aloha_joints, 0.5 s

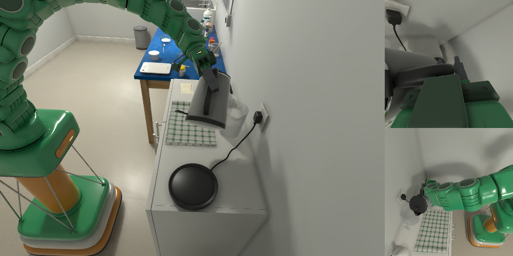R joints -1 11 -18 18 -33 22 35, 786 23 318, 44 -74 -51, -16 -62 77, 27. Camera 705 -526 641, 3 73 -68, 100 1 5
[-0.026, 0.200, -0.317, 0.310, -0.578, 0.384, 0.615, 0.29]

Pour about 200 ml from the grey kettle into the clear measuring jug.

[0.080, 0.290, -0.311, 0.207, -0.807, 0.492, 0.501, 0.00]
